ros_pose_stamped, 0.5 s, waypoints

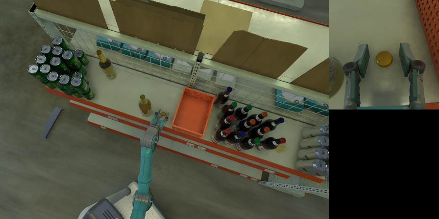R 884 440 963, 76 37 -53, 44 -90 0, 46. Camera 673 186 2171, 19 21 -96, 76 -66 0
pose: {position: {x: 0.8844, y: 0.4400, z: 0.9633}, orientation: {x: -0.852, y: -0.198, z: -0.472, w: 0.108}}
gripper: {position: 0.0460}

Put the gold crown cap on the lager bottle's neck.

pose: {position: {x: 0.8850, y: 0.4400, z: 0.9507}, orientation: {x: -0.852, y: -0.197, z: -0.473, w: 0.109}}
